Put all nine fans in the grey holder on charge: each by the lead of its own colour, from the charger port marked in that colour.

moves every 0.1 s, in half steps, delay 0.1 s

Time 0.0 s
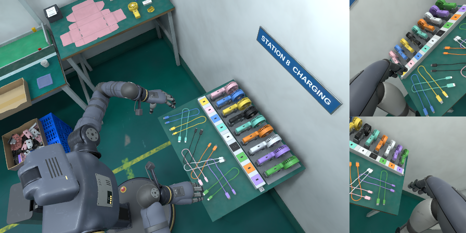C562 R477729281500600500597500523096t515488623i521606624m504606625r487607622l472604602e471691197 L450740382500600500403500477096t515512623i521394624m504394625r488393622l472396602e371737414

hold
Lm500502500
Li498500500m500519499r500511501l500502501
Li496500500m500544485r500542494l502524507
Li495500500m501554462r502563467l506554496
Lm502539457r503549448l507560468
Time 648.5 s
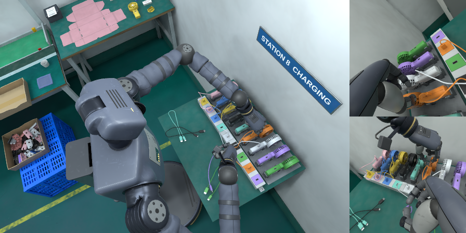C562 R514753332450574546580518557002t518534607i519556608m507545563r490543555l478542551e510721215 L561767359518598510440502580008t515469624i516437626m506457574r490460566l479461560e483693424

hold
hold
hold
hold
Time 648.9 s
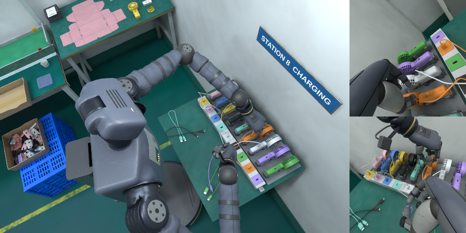C562 R514753332450574546580518557002t518534607i519556608m507545563r490543555l478542551e510721215 L561767359518598510440503580008t515469624i516437626m506457574r490460566l479461560e483693424

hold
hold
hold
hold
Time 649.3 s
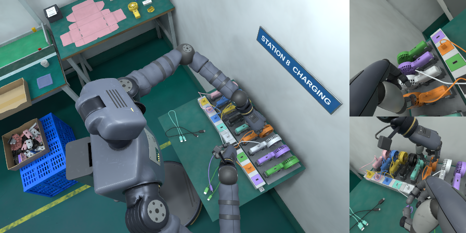C562 R514753332450574546580518557002t518534607i519556608m507545563r490543555l478542551e510721215 L561767359518598510440503580008t515469624i516437626m506457574r490460566l479461560e483693424

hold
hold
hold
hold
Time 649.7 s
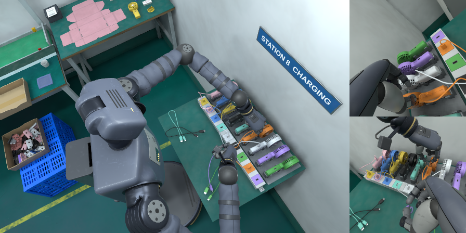C562 R514753332450574546580518557002t518534607i519556608m507545563r490543555l478542551e510721215 L561767359518598510440503580008t515469624i516437626m506457574r490460566l479461560e483693424

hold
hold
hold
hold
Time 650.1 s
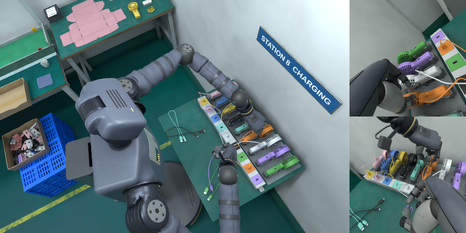C562 R514753332450574546580518557002t518534607i519556608m507545563r490543555l478542551e510721215 L561767359518598510440503580008t515469624i516437626m506457574r490460566l479461560e483693424

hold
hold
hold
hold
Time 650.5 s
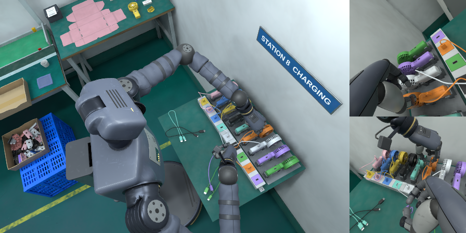C562 R514753332450574546580518557002t518534607i519556608m507545563r490543555l478542551e510721215 L561767359518598510440503580008t515469624i516437626m506457574r490460566l479461560e483693424

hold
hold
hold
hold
